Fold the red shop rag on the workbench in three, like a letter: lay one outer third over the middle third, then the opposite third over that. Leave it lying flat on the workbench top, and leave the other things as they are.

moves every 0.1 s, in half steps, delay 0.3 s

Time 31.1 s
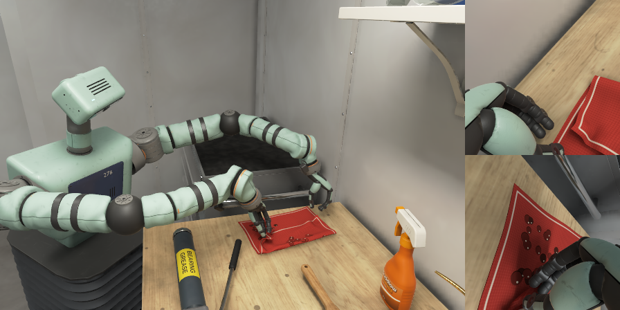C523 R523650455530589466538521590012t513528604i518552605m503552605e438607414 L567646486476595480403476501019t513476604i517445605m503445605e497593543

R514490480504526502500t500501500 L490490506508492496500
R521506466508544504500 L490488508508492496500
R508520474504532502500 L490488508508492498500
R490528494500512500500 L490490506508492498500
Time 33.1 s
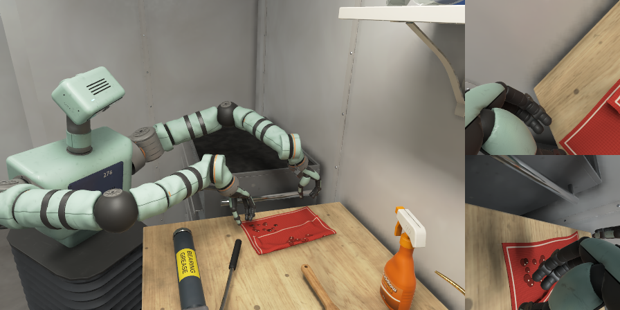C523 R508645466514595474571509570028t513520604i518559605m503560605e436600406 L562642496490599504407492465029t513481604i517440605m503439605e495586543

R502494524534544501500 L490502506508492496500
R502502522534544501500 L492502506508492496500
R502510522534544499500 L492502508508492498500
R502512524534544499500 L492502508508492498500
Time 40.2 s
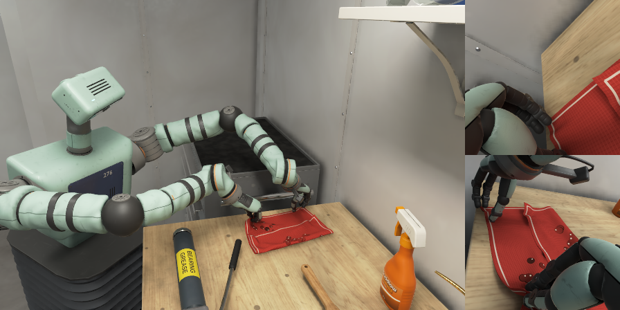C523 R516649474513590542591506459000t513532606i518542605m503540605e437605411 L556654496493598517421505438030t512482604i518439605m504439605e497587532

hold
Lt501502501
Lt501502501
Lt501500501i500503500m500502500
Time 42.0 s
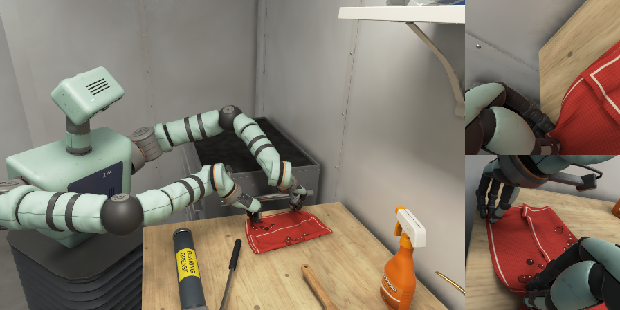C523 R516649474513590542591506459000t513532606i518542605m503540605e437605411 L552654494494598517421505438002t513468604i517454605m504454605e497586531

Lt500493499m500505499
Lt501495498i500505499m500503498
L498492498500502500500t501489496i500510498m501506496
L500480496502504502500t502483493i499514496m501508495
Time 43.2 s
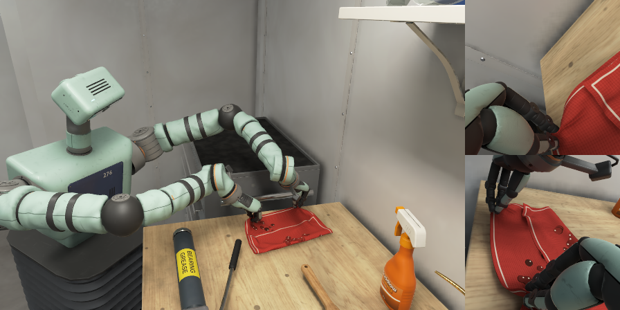C523 R516649474513590542591506459000t513532606i518542605m503540605e437605411 L553649492491598520419504442000t512465605i519455606m504463604e497585530

hold
L498496500
hold
hold
hold
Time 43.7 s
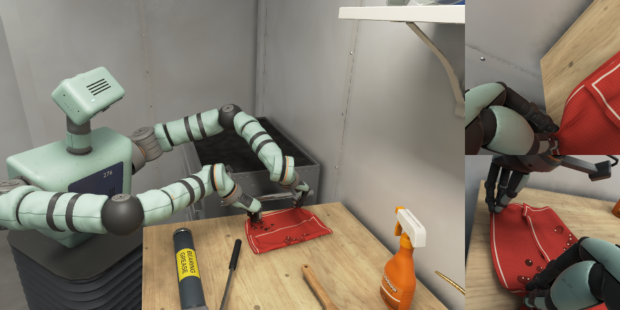C523 R516649474513590542591506459000t513532606i518542605m503540605e437605411 L553649492491598520419504442000t512465605i519455606m504463604e497585530

R496490488516522510500 L502486490502504502500
R498482474534544519500 L510478482504508506500
R499480466540552519500 L512476476506510506500
R499480466538554517500 L510476472506510506500
R499482466538556517500 L510478472504510506500
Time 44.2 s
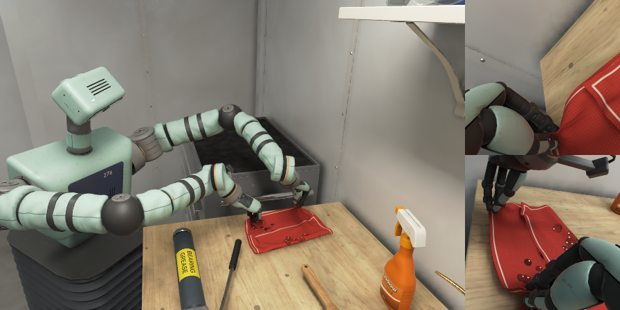C523 R516648473513588546588511453000t513532606i518542605m503540605e437605410 L554648491491598520418504443000t512465605i519455606m504463604e497585529

R500482468538556513500e496492482 L510480474504510504500
R500484468534554511500 L510482474506510504500
R500486468532550510500 L510484474506510504500
R500492474524538508500 L508490478504508502500
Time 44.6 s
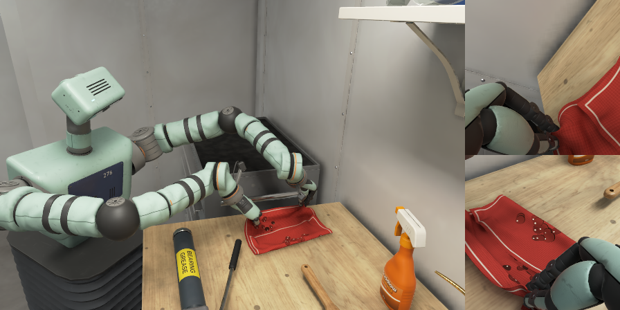C523 R517644467525574563559540430000t513532606i518542605m503540605e436605405 L557644485487596525414502450000t512465605i519455606m504463604e497585522

R498496484516526504500e496478494 L506494484502504502500
R494502498512518504500e492414514 L504496486502504502500
R498500486508514504500t501514495i498491496e487376536 L502496486502504500500
R507494464498504500500t501515495i498490496m501496498e488418528 L504500480
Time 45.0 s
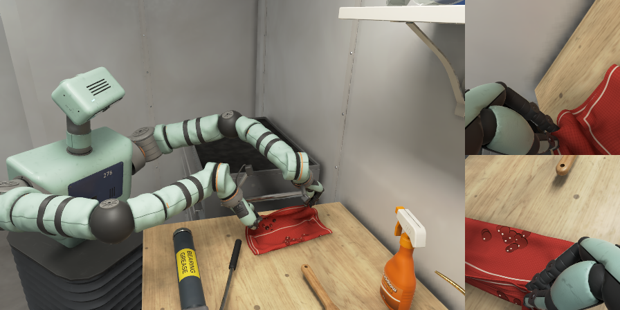C523 R518642460544560566529561426000t513532606i518542605m503540605e435603401 L559641480486595530410501456000t512465605i519455606m504463604e498587516

R511498460488492498500t501517494i498489495e494480506 L506506472
R509510464484486500500t501514496i499490496 L508516468
R509518466484486500500t501512497i500492497m501497499 L510520470
R508520472486488498500 L508522476
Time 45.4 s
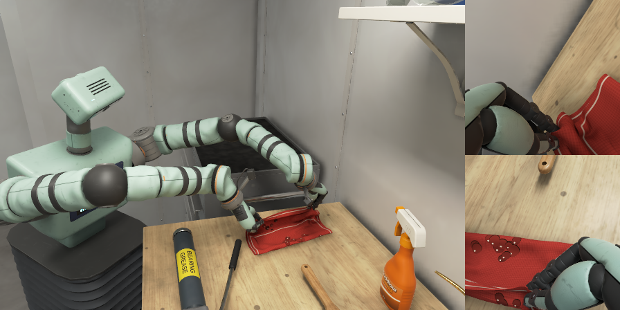C523 R519642457550557565521565427000t512532605i517542605m503540606e433583406 L561641476486594531409501458000t512465605i519455606m504463604e497588510

R504520480488490498500t502513496i500490497m500496498 L504522484
R500518486492492498500t501512496i499491497 L502520490
R498512490 L500514492500500500500t502483493i497512495m500503498
R496506494498498500500 L496506496t502491496i498506497m500497500
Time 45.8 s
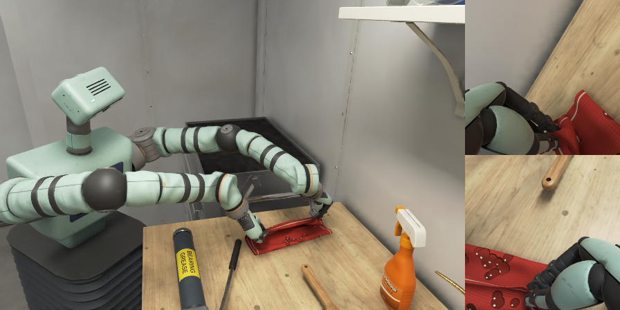C523 R522646449544564563528556422000t512532606i518543606m504541606e433586404 L564646470486594531409500458000t512465605i519455606m504463604e497594501

R496500496t501514495i499489496 Lt501503499i499496499m500490501
Rt502515495 Lt501509500i500492499m500487501
Rt501512496i500491496 Lt501511500i499491499m500488501
Lt501510500i499492499m500489500
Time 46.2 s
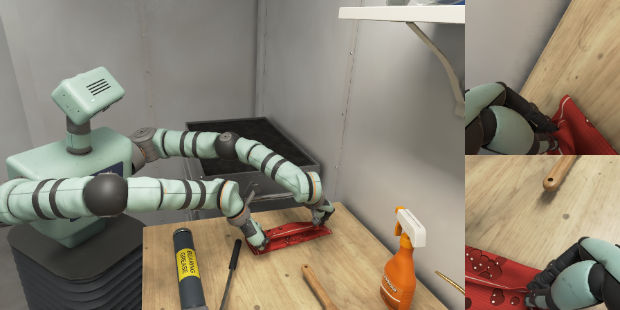C523 R522650447541567562532553421000t512533606i517543606m502540606e433588404 L564650468486594531409500458000t511465605i518455606m503462604e496598497

Lt500505500i500497500m500494500
Lt500501500m500497500
Ri498491497 Lt500503500i500497500m500496500
L494492500t500506500i500494500m500493500
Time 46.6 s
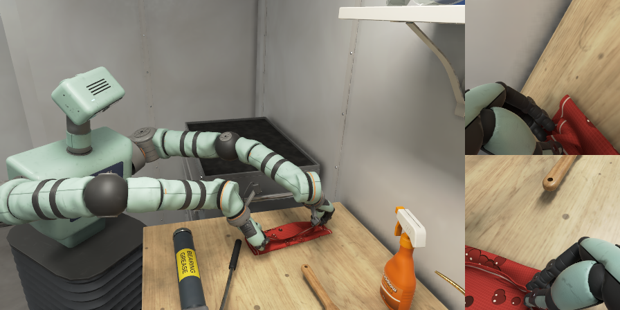C523 R522650447541567562532553421000t513533606i519542606m502540606e433588404 L564650468486594531409500458014t513474604i518447605m504449605e496598498

L496484500m500494500
L496476500
L494474502
L494482502
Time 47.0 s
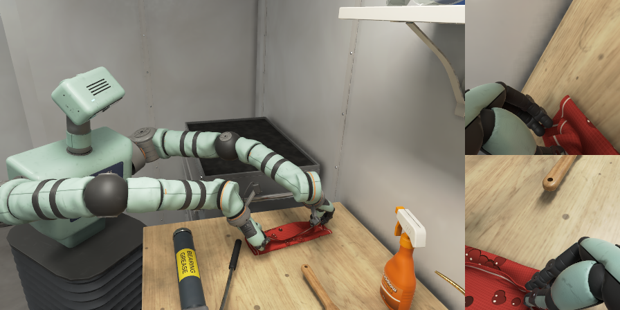C523 R522650447541567562532553421000t513533606i519542606m503540606e433588404 L565650468486594531409500458025t513479604i518442605m504442605e496598497

hold
hold
hold
hold
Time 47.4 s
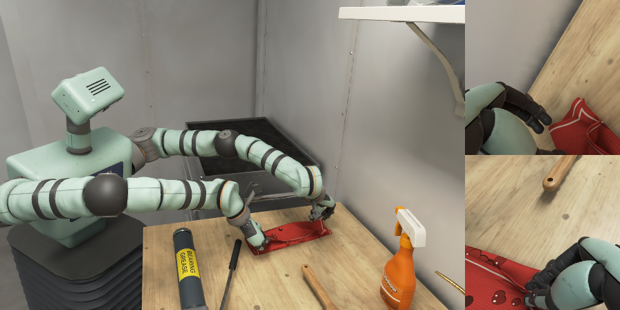C523 R522650447541567562532553421000t513532606i519542605m503540606e433588404 L565646468486594531409500458030t513482604i518440605m504439605e496596497

L492496502
hold
L492494502
hold
hold
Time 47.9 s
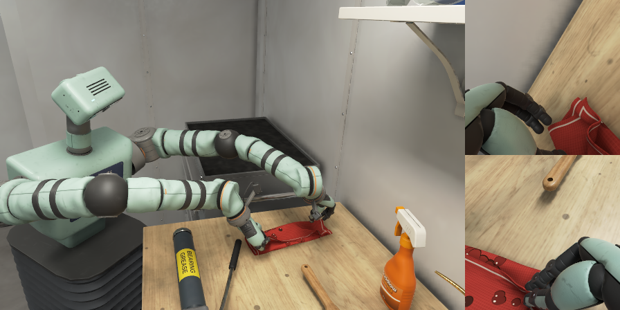C523 R522650447541567562532553421000t513532606i519542605m503540606e433588404 L564646468486594531409500458030t513482604i518440605m504439605e496596498

R498496500496484498500 L470498482482516504500t500499500m500501500
R500496500494470498500 L443500463464534509500t500495500i500504500m500505500e513458588
R500494500492464498500 L431498459456540511500e509466592
R500496498492464496500 L437500461458536511500m500505500
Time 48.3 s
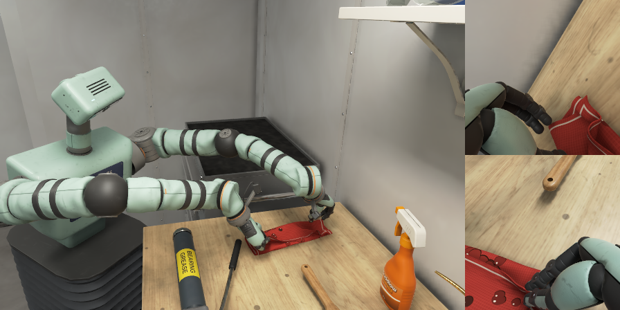C523 R522650447541567562532553421000t513532606i519542605m503540606e433588404 L564646468486594531409500458030t513482604i518440605m504439605e496596498

R502496498492464496500 L464512477474522508500t500496500i500504500m500503500
R502498498492464498500 L494526492490508504500t500499500i500501500m500501500
R502498498492464498500 L518524500t501494498i500504499m500502499
R502498500494462498500 L530512506t500501500i500500501m500499500
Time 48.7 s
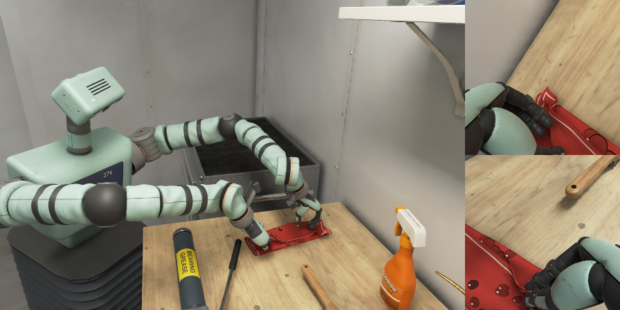C523 R523650447526570566552548429000t513532606i519542605m503540606e433593401 L552647459484598507402486485022t513478604i518443605m504444605e498589518

R500496502492462498500 L534502507t500496499i500503499m500502499
R498494502492464496500 L536498507t501492498i500506498m500503499
R500494502492464496500 L538496507t500502501i500501500m500499501
R500496500492464498500 L540496507t500498500i500502500m500500501
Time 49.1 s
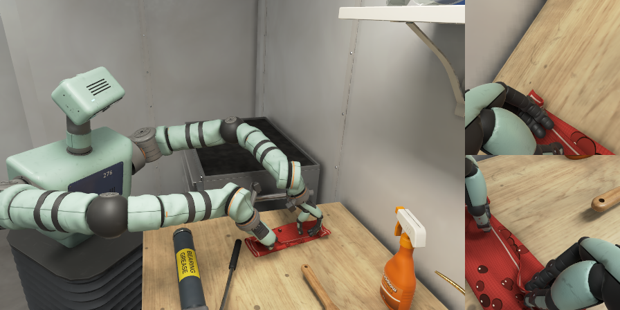C523 R524650447508574567571543444000t512533606i519542605m503540606e434599401 L555652458482598504402483489015t513474603i518446605m504446605e499593518

R500496500492464498500 L540498507t499505502i500497502m500499501
R500496502492466498500 L538498507i500498501
R498496502496480498500t501507498i499496499m501501499 L534494505
R494494500498494498500t501499499i499507501m500508500 L528490506
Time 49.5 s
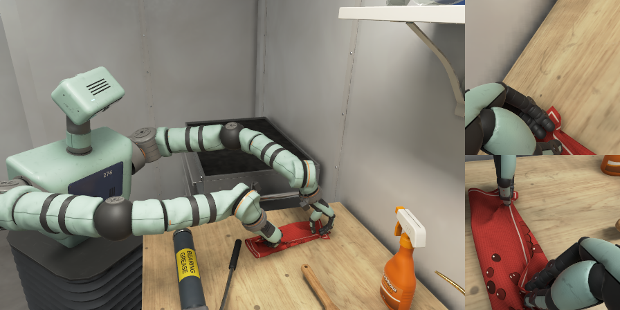C523 R524650447491578562584539463000t512533606i519542605m503540606e436604406 L564652460482598504402483489013t513473604i518448605m504446605e499596513

Rt500493499i500511500m500513500 L518474502
R494492498t501492499i499513500m501512499 L508458502
R494486500i499512499 L492456510
R496480502i499505499m501503500 L480464520
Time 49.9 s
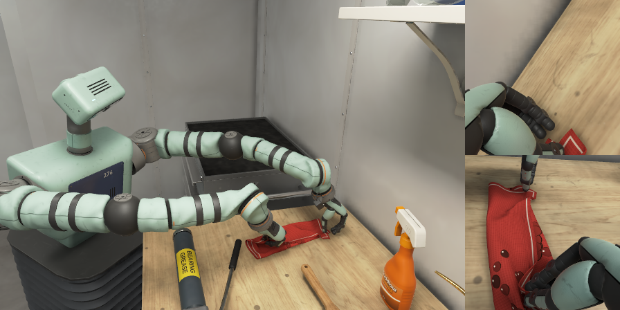C523 R524650447482580557590537476000t512532605i519543606m503544606e438606412 L574651461482598504402483489016t513475605i518447605m504446605e497601501

R498476504t500499500 L478474524
R494476510496500500500i500498500 L480482518
R483488534474504496500 L486488508
R471504554456510493500
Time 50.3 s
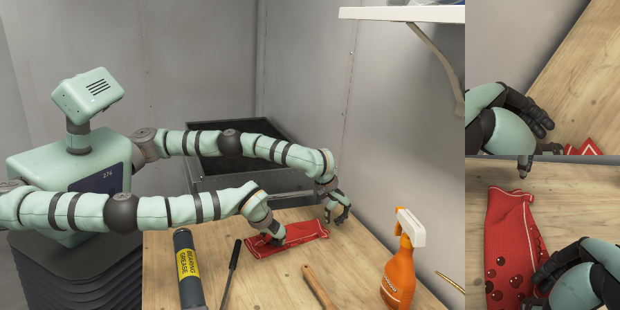C523 R525648447482580557590537476017t513525604i518555605m504554605e438605413 L574644463483598504402483489016t513475605i518447605m504446605e498597505

R473518532466508495500e500478512
R482526500e498498496
R486522474
R485512460
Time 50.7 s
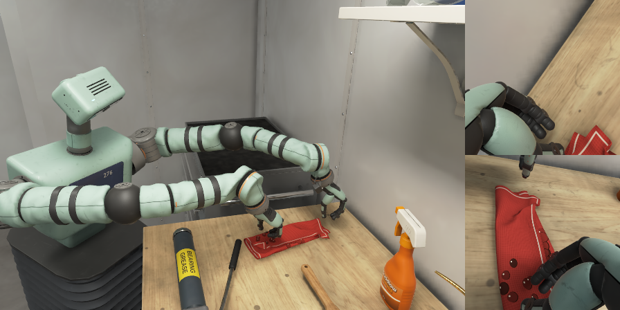C523 R523646454486590542589530466016t513525604i518554605m504554605e438599416 L572642465483598504402483489016t513475605i518447605m504446605e499595511

R481502458
R479496458
R483496458
R487496460
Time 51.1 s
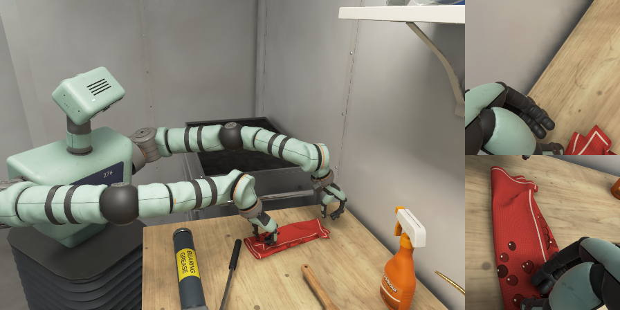C523 R520651450487592537589527464016t513525604i518554605m504554605e437598410 L572642465483598504402483489016t513475605i518447605m504446605e499595511

R491492466
R498486470
R506470480
R510458490
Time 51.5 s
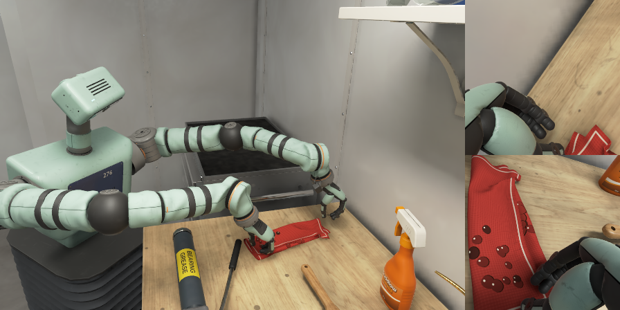C523 R517652441487592537589527464016t513525604i518554605m504554605e434597401 L572642465483598504402483489016t513475605i518447605m504446605e499595511

R506468498
hold
hold
hold
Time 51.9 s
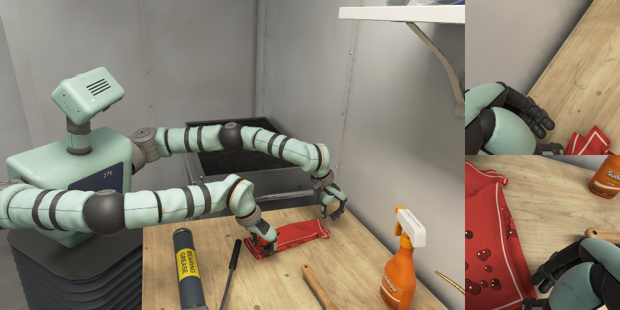C523 R519646437486592537589528464016t513525604i518554605m504554605e434596400 L572642465483598504402483489016t513475605i518447605m504446605e499595511

hold
R498502522 L486510482488484496500
R501508546 L477524462474470492500
R501510554 L475528456470464490500e500502506
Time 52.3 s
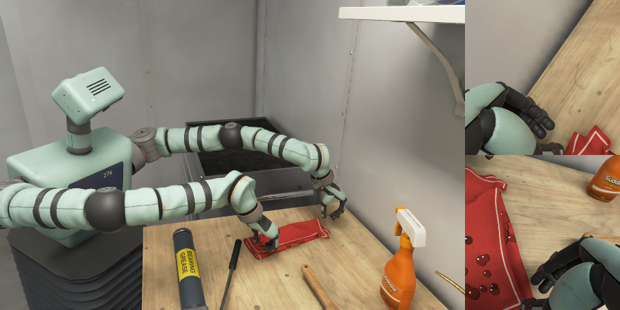C523 R519645437486592537589528464016t513525604i518554605m504554605e434595401 L572642465483598504402483489016t513475605i518447605m504446605e499595511

R501510552500500498500 L475528458472466490500
R498514530 L482526472482478494500
R496520508 L492524490
R496518498 L496518498
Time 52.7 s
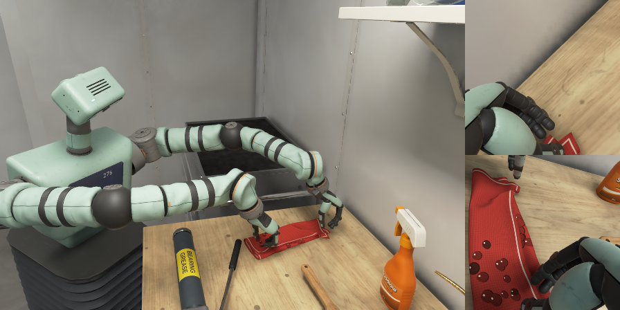C523 R520647445486592537589528464016t513525604i518554605m504554605e436597407 L569647458488598486405485474016t513475605i518447605m504446605e499595513

R496512498 L496512500
L498504504
L500500506
L506500508m500498501
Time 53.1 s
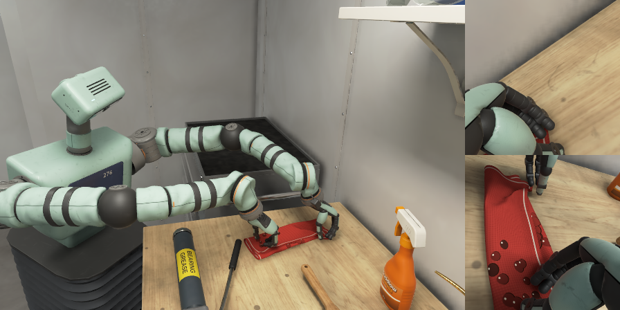C523 R521652449487592537589527464016t513525604i518554605m504554605e437600409 L567653454492597477407484466016t513475605i518447605m504447605e500597514

L508498510
L508498510m500496502
L510498512500500498500
L508498510m499495502
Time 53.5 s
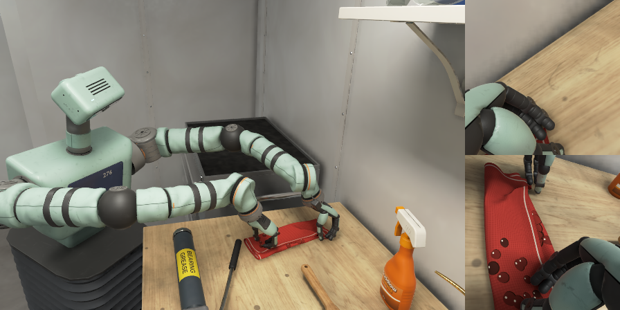C523 R520652449487592537589527464016t513525604i518554605m504554605e437600410 L568654455492597477407484466015t513475605i518447605m504449604e500598514

L506498510
Lm499494503
L500498504
R496488498 L500490506
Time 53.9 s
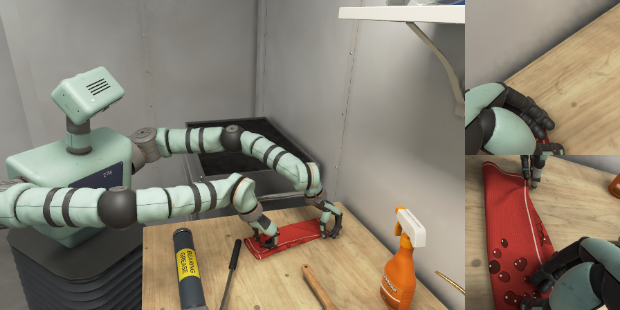C523 R521652449487592537589527464016t513525604i518554605m504554605e437600410 L571654457493597477407485466015t513475605i518447605m504449604e500598514

R496478498 L498478506
R492458494e500476500 L492458510m500496501
R488444490 L488446514m501501499
R488458494 L488460510m501503498
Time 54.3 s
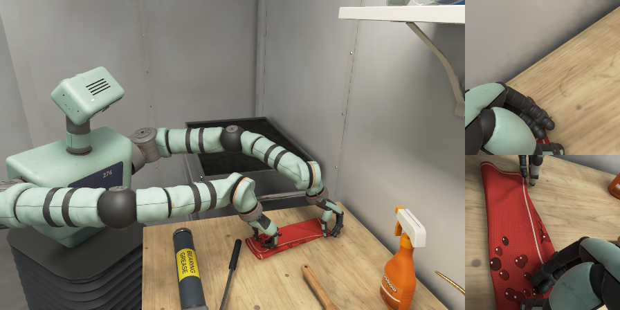C523 R520651449487592537589527464016t513525604i518554605m504554605e437599409 L572653458493597477407485466016t513475605i518447605m503446606e500598514

hold
R496496498
Lm500501500
hold
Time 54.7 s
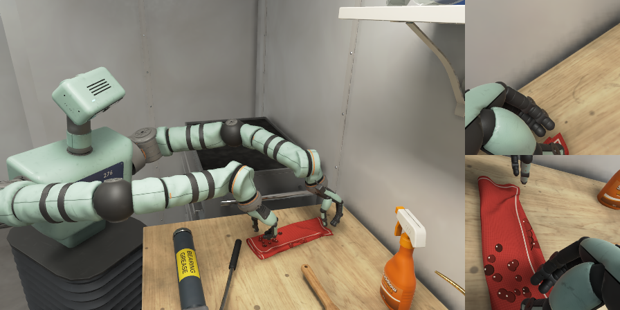C523 R519643447487592537589527464016t513525604i518554605m504554605e436593408 L571645461493597477407485466017t513475605i518447605m504444606e499594518

L496494500
R486484498t500495500i500506500m500505500 L490486510502508498500t500505500i500494500m500495500
R472462492t500493500i500507500m500507500 L480474524506522496500t500507500i500493500m500493500
R462448489 L473466536510530494500
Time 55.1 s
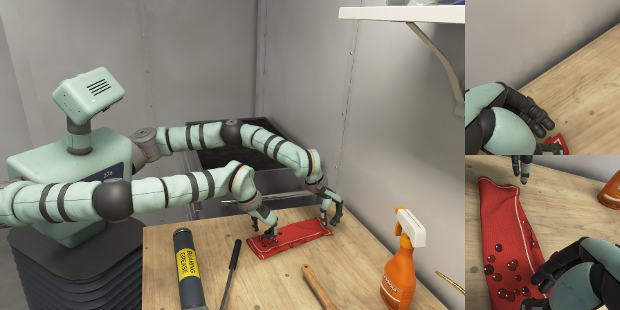C523 R520643447487592537589527464016t513525604i518554605m504554605e436593408 L571645461493597477407485466016t513475605i518447605m504446605e499594518

R458444491 L471464540512532492500m500497500
R460444491 L473464540510532492500
R460446489 L475464540510532494500e489480550
R470458490 L475464540512532494500
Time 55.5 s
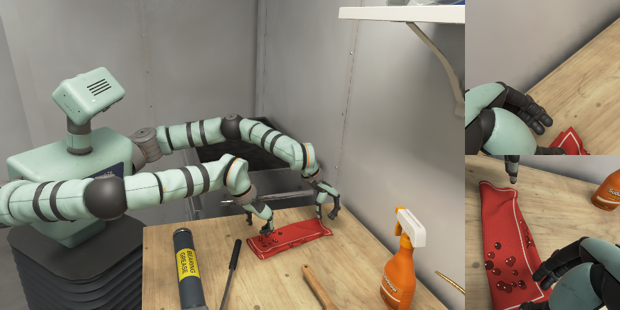C523 R515636446487592537589527464027t513520605i518559605m504559605e433588402 L568641466493598482403489479028t512481605i518441606m504440605e499591526

R484478494 L473464538512532492500
L473464538510532492500
L475466540510532494500
L478474530508524496500
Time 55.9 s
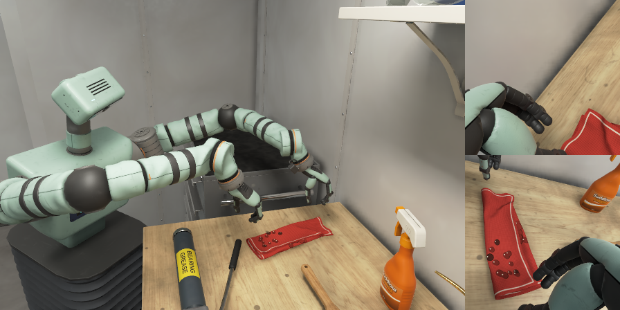C523 R507626444487592537589527464030t513518604i518560605m504561605e428580396 L563634475496600492400496503030t512482605i518440606m504439605e496586540

L488484512
L496492502502502500500
hold
hold
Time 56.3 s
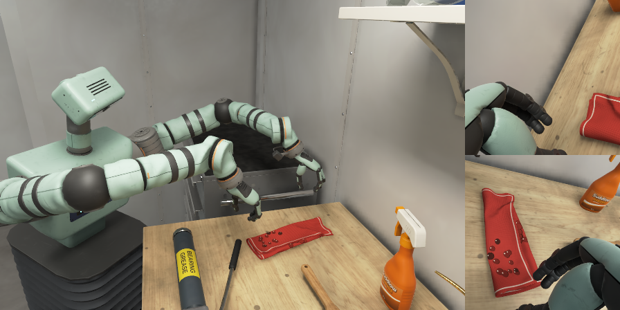C523 R507625444487592537589527464030t513518604i518560605m504561605e428580396 L559628484501600499403501525030t512482605i518440606m504439605e492585551

hold
hold
R496496500 L498496498
hold
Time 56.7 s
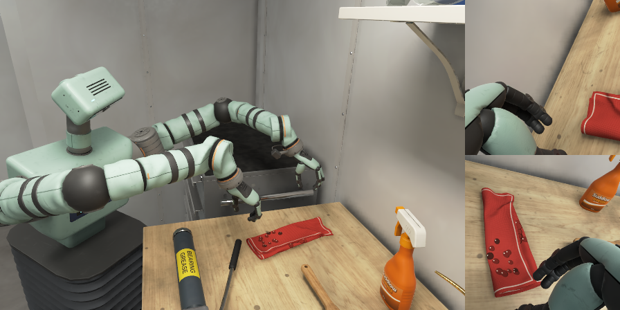C523 R507625444487592537589527464030t513518604i518560605m504561605e428580396 L558627484501600500403501526030t512482605i518440606m504439605e491585551

hold
hold
hold
hold
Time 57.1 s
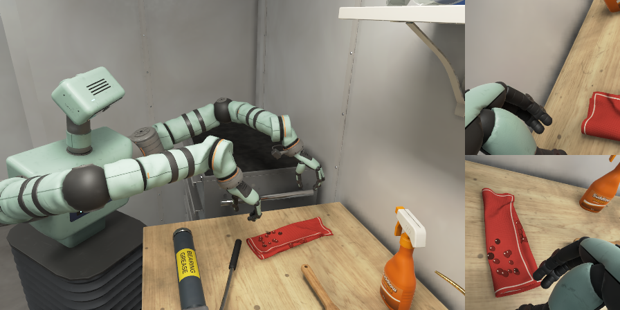C523 R507625444487592537589527464030t513518604i518560605m504561605e428580396 L559627484501600500403501526030t512482605i518440606m504439605e492585551

hold
hold
hold
hold
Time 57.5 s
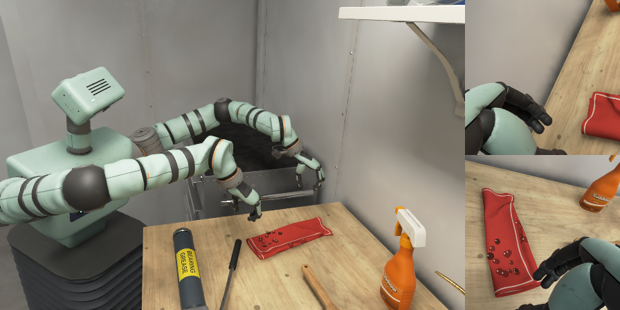C523 R507625444487592537589527464030t513518604i518560605m504561605e428580396 L559627484501600500403501526030t512482605i518440606m504439605e492585551

hold
hold
hold
hold
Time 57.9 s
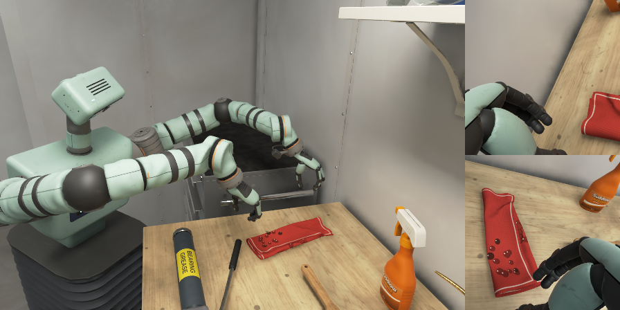C523 R507625444487592537589527464030t513518604i518560605m504561605e428580396 L559627484501600500403501526030t512482605i518440606m504439605e492585551

done
